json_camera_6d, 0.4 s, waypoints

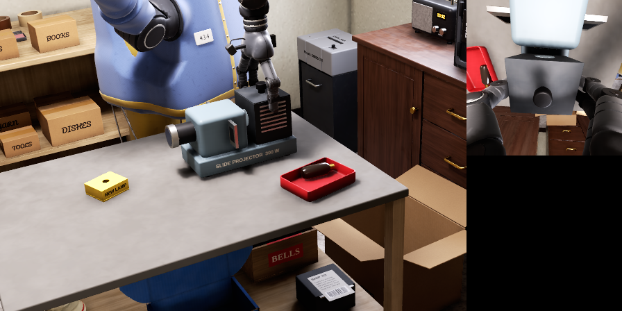R 71 -151 1854, 9 90 42, -41 -35 84, 111, tips 0 -69 176, 15 64 178, -15 64 178. Camera 824, -8 -90 -43
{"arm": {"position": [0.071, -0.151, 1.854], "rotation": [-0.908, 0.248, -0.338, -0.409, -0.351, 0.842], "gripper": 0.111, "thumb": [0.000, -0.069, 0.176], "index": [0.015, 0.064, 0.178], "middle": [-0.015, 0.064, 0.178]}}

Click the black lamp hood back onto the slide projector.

{"arm": {"position": [0.072, -0.136, 1.862], "rotation": [-0.907, 0.250, -0.340, -0.413, -0.365, 0.834], "gripper": 0.096, "thumb": [0.000, -0.031, 0.174], "index": [0.015, 0.034, 0.176], "middle": [-0.015, 0.033, 0.176]}}
